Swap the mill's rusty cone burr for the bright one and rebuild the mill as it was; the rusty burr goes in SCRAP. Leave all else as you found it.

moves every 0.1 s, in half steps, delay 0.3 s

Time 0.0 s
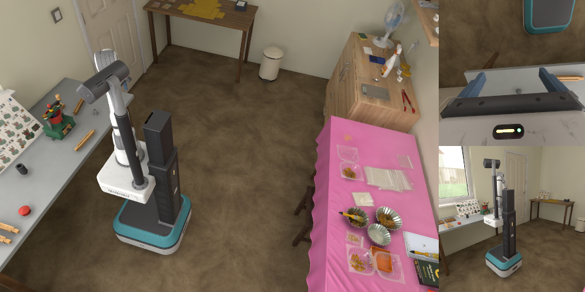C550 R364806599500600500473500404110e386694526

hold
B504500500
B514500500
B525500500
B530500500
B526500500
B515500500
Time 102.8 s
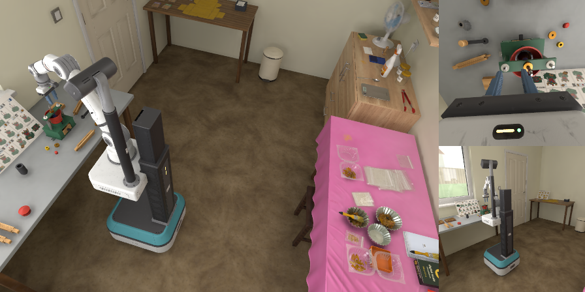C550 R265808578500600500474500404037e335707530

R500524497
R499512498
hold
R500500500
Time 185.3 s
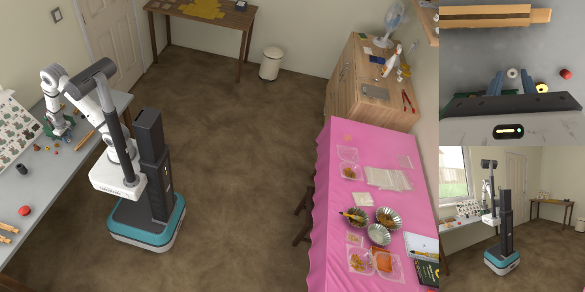C550 R280861544500600500473500404036e318718527

R500500500500500500464
hold
hold
hold
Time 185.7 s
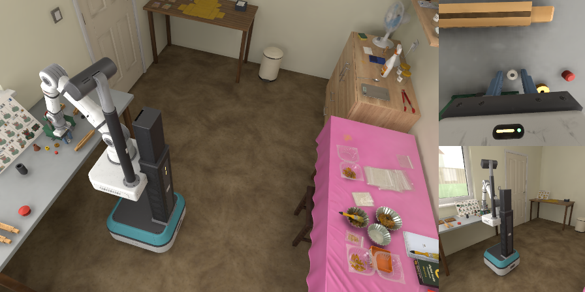C550 R280862544500600500473500404036e317719527

hold
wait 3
R500482500
R500460500
R500430500
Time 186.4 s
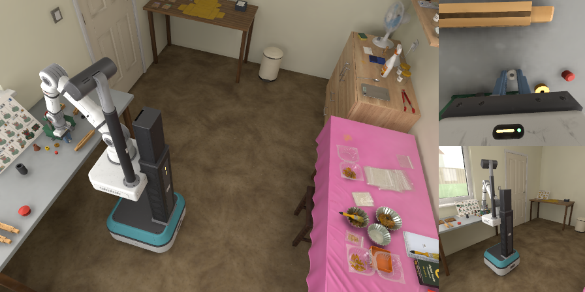C550 R280862544500600500473500404019e317719527

R498412501
R494402502
R492400503
R488400504
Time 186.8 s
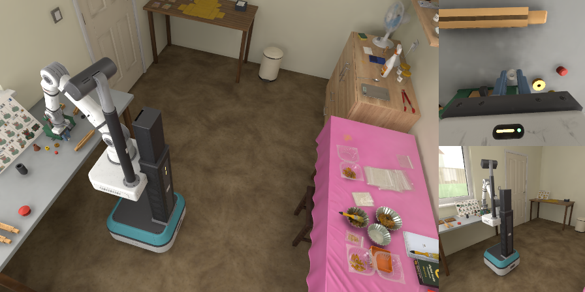C550 R280854544500600500473500404019e322714525

R482400506
R474402509
R470406513
R462410516
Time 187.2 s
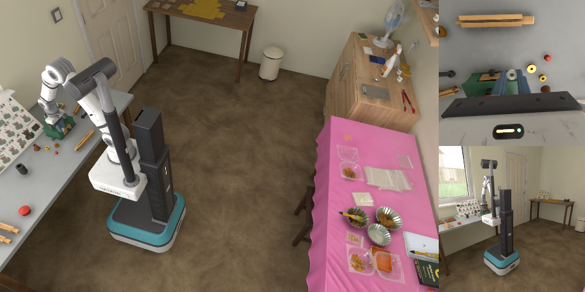C550 R279833544500600500473500404019e334704519

R451416519
R435436523
R427460526
R439492522
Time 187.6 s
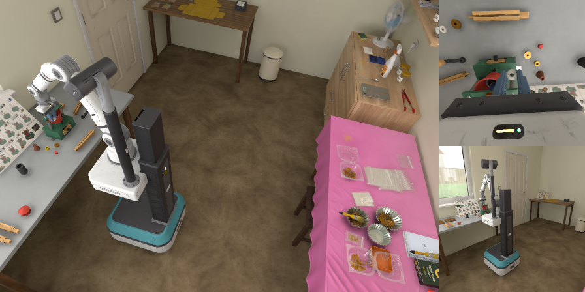C550 R272813547500600500473500404019e341699516

R462516516
R483518507
hold
hold
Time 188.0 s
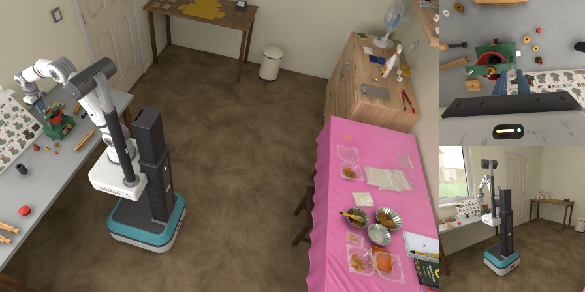C550 R259804551501600500473500404019e335703518

hold
R502512499
R502526499
R500540500
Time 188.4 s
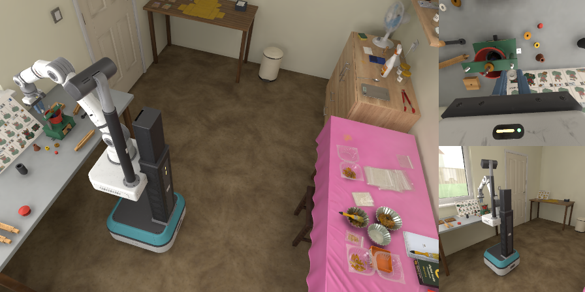C550 R257806552500600500473500404019e332705519

R500544500
R500536500
R502522499
R502510499
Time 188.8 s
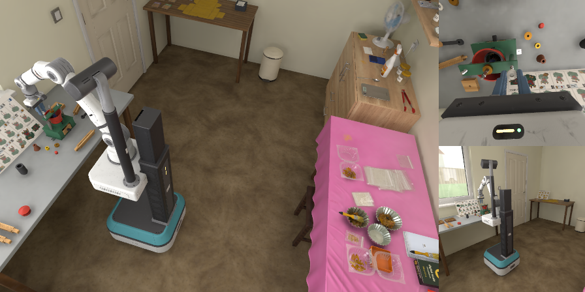C550 R257811552500600500473500404019e331706520

hold
hold
hold
R500506500
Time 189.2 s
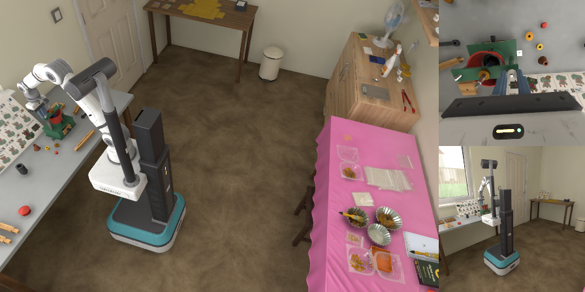C550 R257816552500600500473500404019e329707521

R500514500
R500518500
R500514500
hold
hold
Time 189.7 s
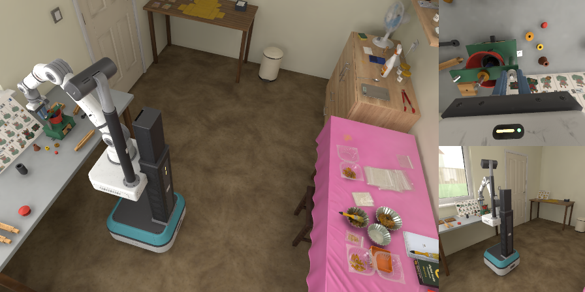C550 R257818552500600500473500404019e328708521

R501502502500500500517
hold
hold
hold
hold
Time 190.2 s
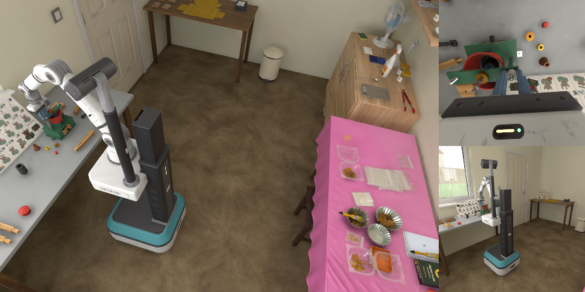C550 R257819552500600500473500404019e327709521

hold
hold
hold
R499480498
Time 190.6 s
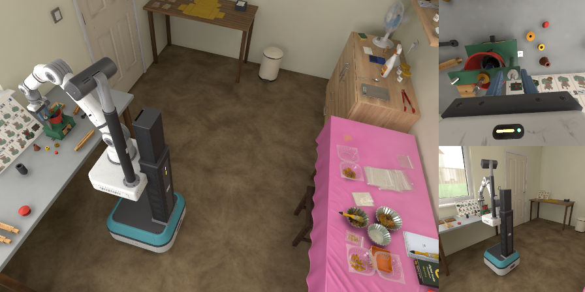C550 R257819552500600500473500404036e327709522

R503458500
R522444516
R545444534
R567460550
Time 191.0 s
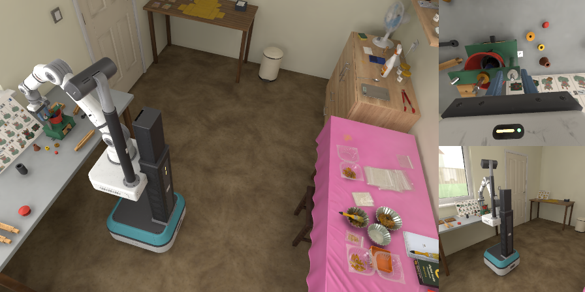C550 R257818552500600500473500404036e328708521

R581480559
R586498566
R586508566
R585518564
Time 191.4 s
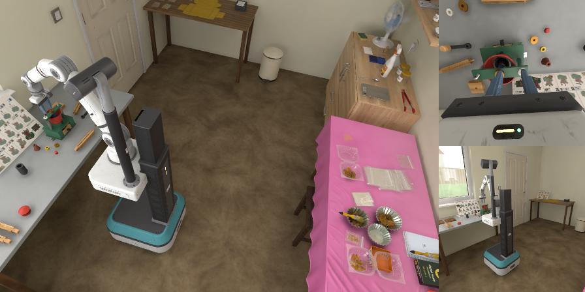C550 R265808558500600500473500404036e337703521

R584526563
R582534561
R581544559
R576554556
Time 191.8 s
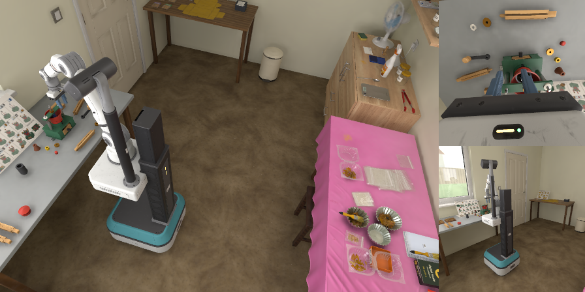C550 R283809572500600500473500404036e346700526

R569562553
R563572548
R557580543
R546590535
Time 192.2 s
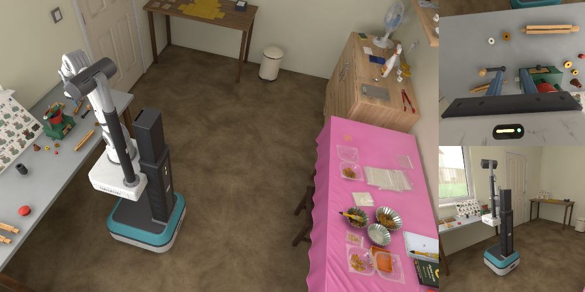C550 R300818585500600500473500404036e350701533

R536596528
R526598518
R518594511
R509572506
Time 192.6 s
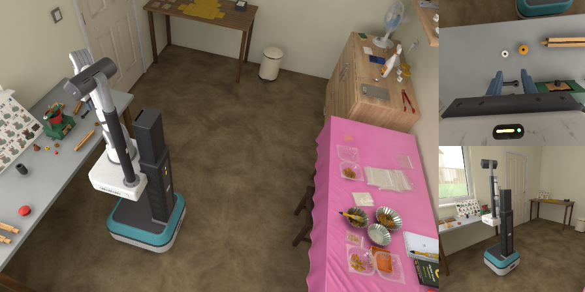C550 R312835595500600500473500404036e349707545

R502546503
R501520502
hold
R500500500
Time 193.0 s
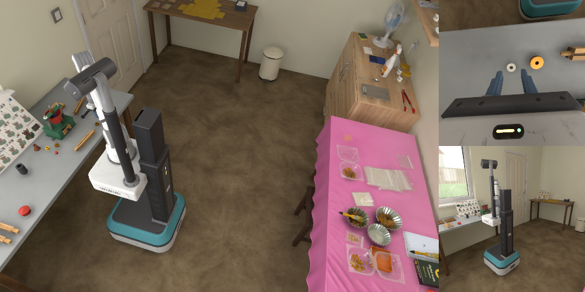C550 R316854598500600500473500404036e344717556

hold
hold
R500510497
R500522497
R499526498
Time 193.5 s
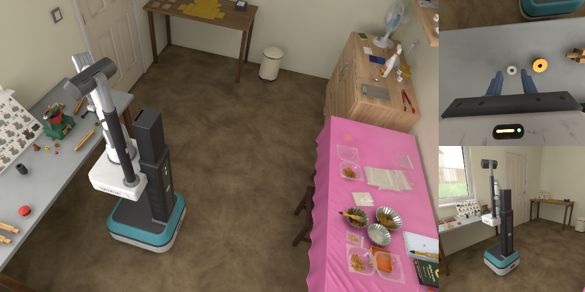C550 R316857598500600500473500404036e343719557

R500520500
R500510500
hold
R500500500
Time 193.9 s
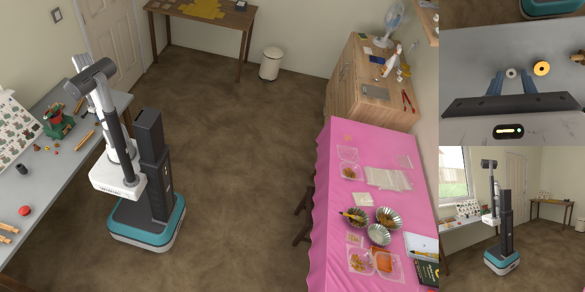C550 R316861597500600500473500404036e342721559

R500500500500500500464
hold
hold
hold
hold
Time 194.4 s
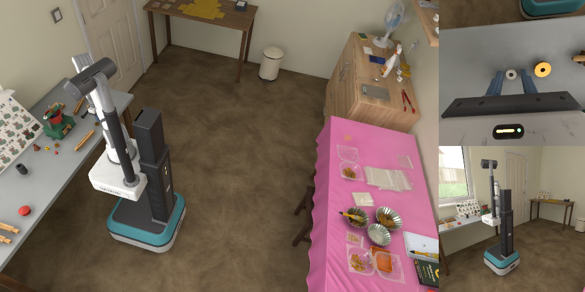C550 R316862597500600500473500404032e341722560

hold
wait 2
R502476499
R500448500
R497418500
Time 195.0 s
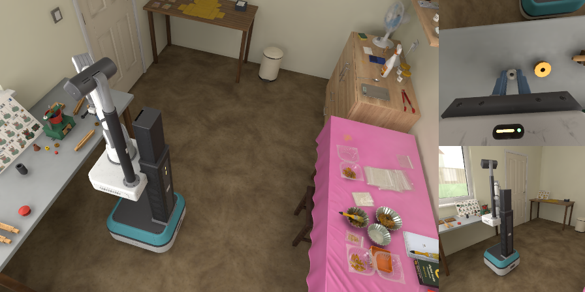C550 R316862597500600500473500404019e341722560

R492398496
R484388495
R477386492
R466390491
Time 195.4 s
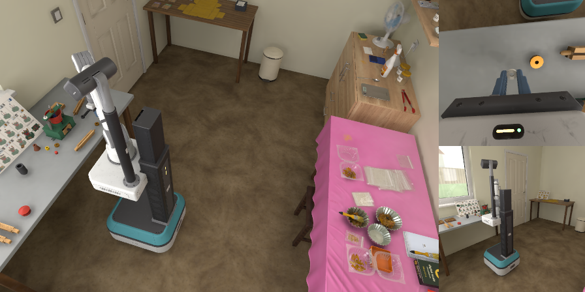C550 R315850597500600501473501404019e345716555

R456396488
R445402483
R434410482
R422420478
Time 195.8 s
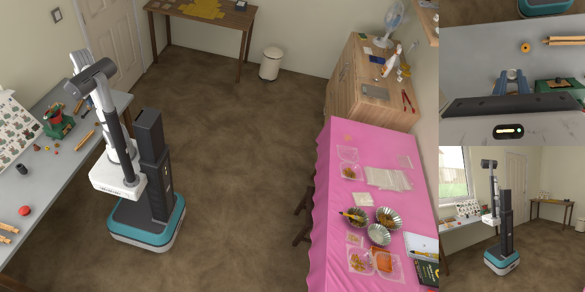C550 R310826595500600501473501404019e350705542

R413432473
R403448470
R397464469
R393484470
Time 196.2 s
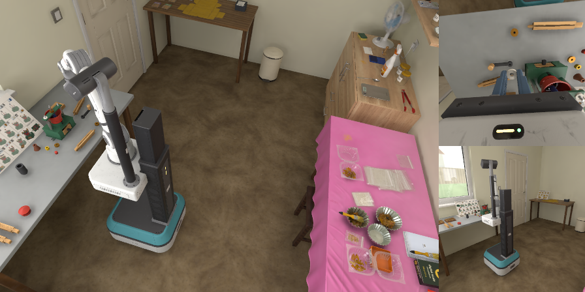C550 R295807591500600501473501404019e350701533

R397504469
R423522477
R452532486
R481524494
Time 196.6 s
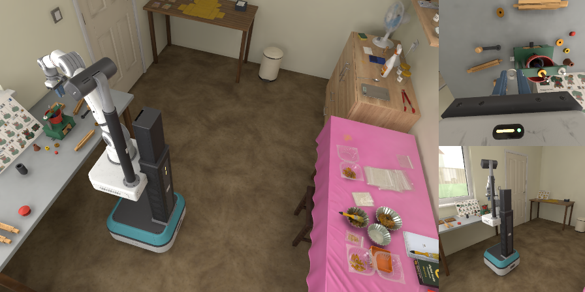C550 R273801584501600500473501404019e342704531

hold
R500500500
hold
R500502500
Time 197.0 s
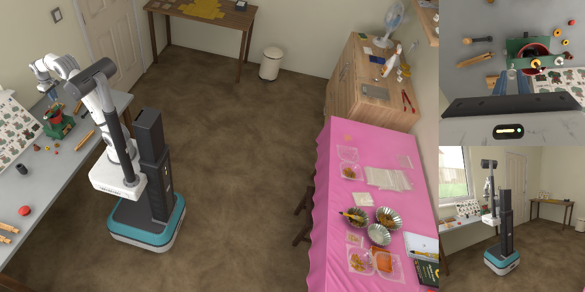C550 R264806581500600500473500404019e334709532

R502512499
R502524499
R500538500
R500542500
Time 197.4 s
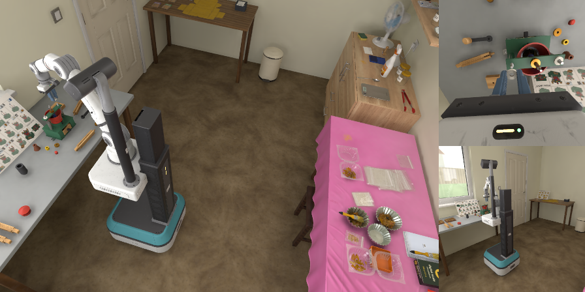C550 R264806581500600500473500404019e334709532

R500536500
R500522500
R502510499
hold
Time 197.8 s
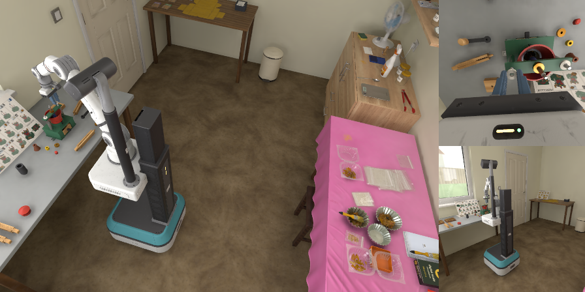C550 R264814581500600500473500404019e331711534

hold
hold
R501508502
R501516502
R500518500
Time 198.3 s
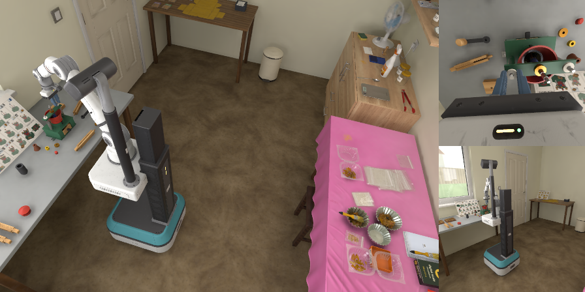C550 R265816581500600500473500404019e331711534

R500512500
R500506500
R500502500
hold
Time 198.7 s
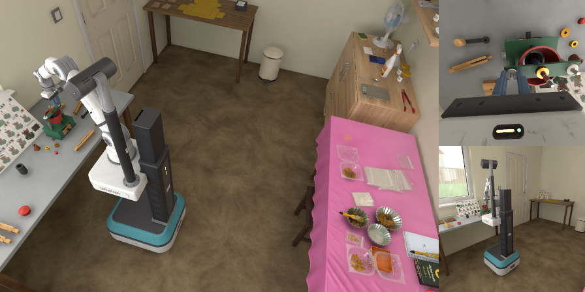C550 R265819581500600500473500404019e330712535

hold
R500502500500500500517
hold
hold
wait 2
